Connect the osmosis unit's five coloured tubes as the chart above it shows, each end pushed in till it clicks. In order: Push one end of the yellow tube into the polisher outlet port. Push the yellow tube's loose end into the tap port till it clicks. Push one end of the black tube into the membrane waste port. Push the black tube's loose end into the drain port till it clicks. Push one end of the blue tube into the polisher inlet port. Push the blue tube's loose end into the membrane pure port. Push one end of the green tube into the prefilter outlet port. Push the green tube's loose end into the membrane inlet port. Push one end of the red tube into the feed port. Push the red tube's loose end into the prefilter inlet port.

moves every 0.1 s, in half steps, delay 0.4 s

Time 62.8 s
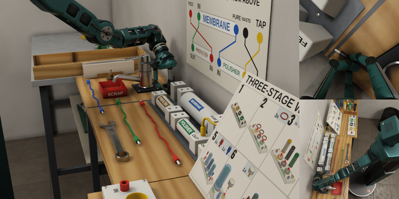C519 R512622631510598483452520585010t500518627i509505651m490506651e449557613

Rt500499502i502491499m497491499
Ri502491499m497491500
Rt500501498i502491499m496491500
Rt500501497i503490499m495491500
Rt500501497i504490499m494492500
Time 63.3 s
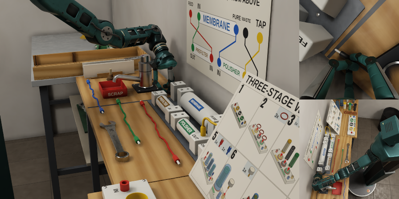C519 R512622631510598483452520585010t500517630i509505652m490506651e449557613

Ri504490500m493492501
Ri505490500m493492501
Ri505490500m492492501
Ri505490500m492492501
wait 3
R496480501499498502500
R492454502495494505500
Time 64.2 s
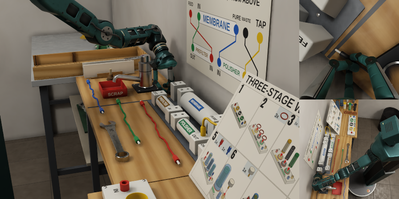C519 R512622631510598483452520585012t500518627i510506652m488507652e449557613

R482430503493484510500t500499503i497498499
R471424500488474518500
R464426491483468521500t500499503i498499499
R464434483479466522500t500499503
R467440472475468522500t500500501
R471442456470470521500t500501497
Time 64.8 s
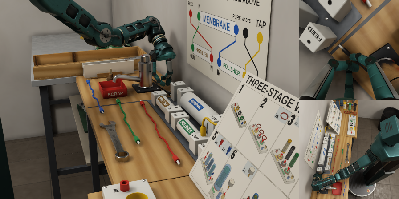C519 R508609632505598479442520579011t500517629i508504651m487508652e447560612

R480440435467476515500
R489438416463482510500
R493440400460492507500t500500499
R494444390461502503500
R490450384463512500500
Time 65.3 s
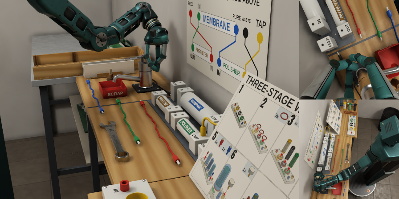C519 R500593622497590457419523554011t500518628i507504651m487508652e443564611

R484458382463518500500
R473466383465524501500t500500501
R466472385468530503500
R456482386470534504500t500500501
R447492386473538508500t500499502
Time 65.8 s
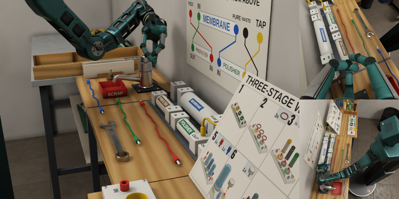C519 R497578592492571430420537548011t500518627i507504651m487508652e441570602

R442502388479540508500
R440508390485544504500
R445512387489546497500t500501497
R455512384490546488500
R477506388491542474500
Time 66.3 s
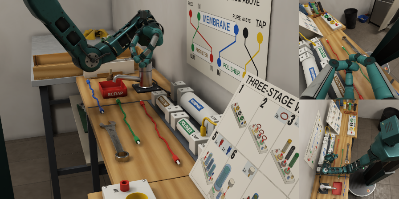C519 R484573562465552422435546560010t500517630i507504651m487508652e439577588

R497496391490536463500t500500499
R517488396490526455500
R528484399488520451500
R535480401488516449500
R537478402488514449500
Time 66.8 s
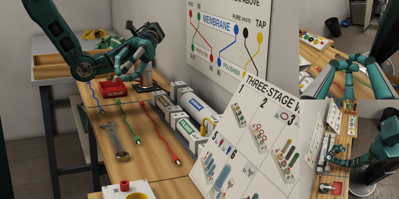C519 R474575533445554436471559575011t500518627i507504651m487508652e440579574

R540478404492512448500t500500501
R543480407494508448500
R546484412496506447500t500500502
R548490418499506446500
R552496427506504446500t500499502
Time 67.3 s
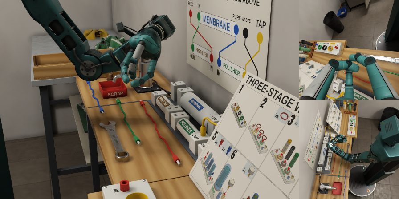C519 R483571506463569438513570571011t500518627i507504651m487508652e448574562

R555500437510502445500t500499502
R558506448515500448500t500500501
R561512460519500449500t500501497
R565516472524500452500
R566520484528498453500
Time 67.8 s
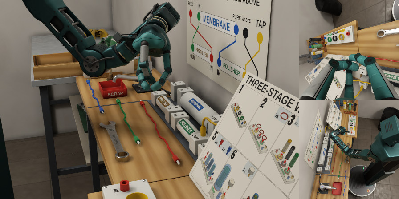C519 R497569485497581441548553570010t500517630i507504651m487508652e454567550

R567522496531498456500t500500499
R568526506534498459500
R567526517537498461500
R563526526539498462500
R562526537542498465500t500500501
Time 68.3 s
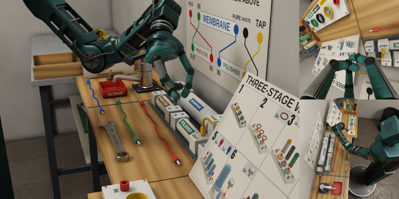C519 R515574479533585460562512577011t500518627i507504651m487508652e456562540

R559526542545498467500
R555526549545500469500
R550524552546500473500t500499501
R546522554547502474500t500499502
R541520551545504477500
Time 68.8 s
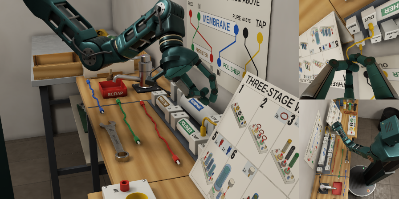C519 R533580487561579491558464573011t500518627i507504651m487508652e457559535

R524512535529502486500t500500502
R508504512511500495500t500500501
Rt500501498
Rt500501497
R501500504504500499500
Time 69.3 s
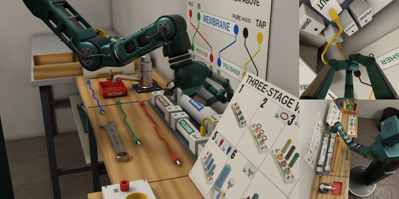C519 R544585500577562515548429551010t500517630i507504651m487508652e456558533

R515508523521502492500t500500498
R526516541538506487500
R527520544542508486500
R523520537539508489500
R514522527529506492500t500500501
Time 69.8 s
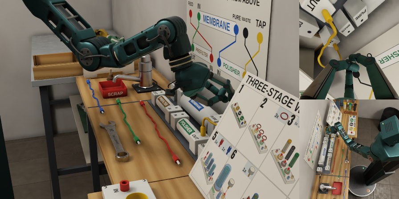C519 R546586502578559519546424546011t500518627i507504651m487508652e455558533

R509522518519504495500
R503518510510502497500t500500502
R501510504504502499500t500499502
R501504502502500499500
Rt500499502
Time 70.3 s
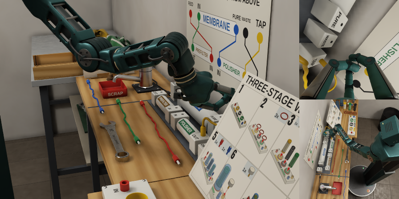C519 R551591511584544530541410518011t500518627i507504651m487508652e455559533

hold
hold
R495506504491500507500t500501497
R491512505481498514500
R488516508469498523500t500501497
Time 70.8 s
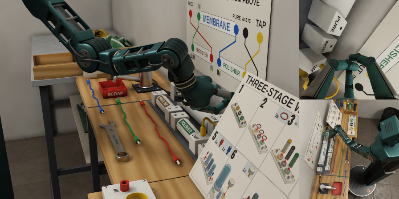C519 R551592512585543530540410516010t500517630i507504651m487508652e454559533

R485514506460498528500
R484508509456498527500
R484502511453498526500
R483496515453500526500
R483492521453498524500t500500501
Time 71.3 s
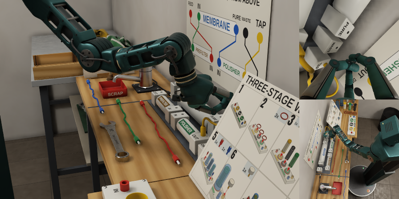C519 R549596512577560521552422534011t500518627i507504651m487508652e456560537

R482490532453494524500
R478492541453492524500t500499501
R475492551453488526500t500499501
R471496560456484527500t500499502
R469498569460480528500
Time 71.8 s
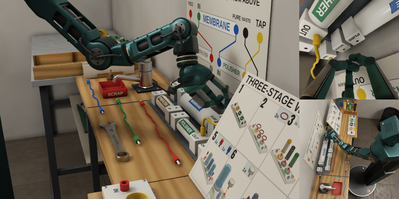C519 R544595516561579493565456562011t500518627i507504651m487508652e460562550

R469500573462478529500t500500502
R466500578465476532500t500500501
R464500581468474534500t500501497
R465500582472470533500
R465498584474470534500
